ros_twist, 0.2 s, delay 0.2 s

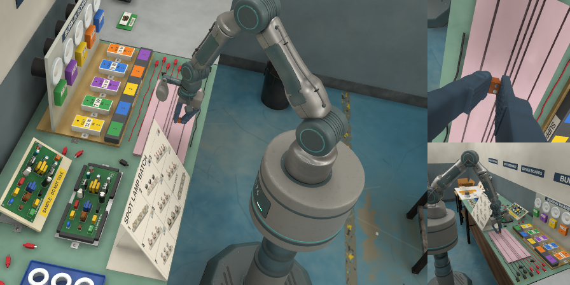R 378 -385 91, 13 -6 -99, 93 -35 14, 12. Base. Camera 771 1005 1523, -25 -64 -73, -96 22 15

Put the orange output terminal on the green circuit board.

twist: {linear: {x: 0.232, y: 0.057, z: 0.008}, angular: {x: 0.00, y: 0.00, z: 0.00}}
gripper: {position: 0.010}
cmd_vel: {linear: {x: 0.000, y: 0.000}, angular: {z: 0.00}}
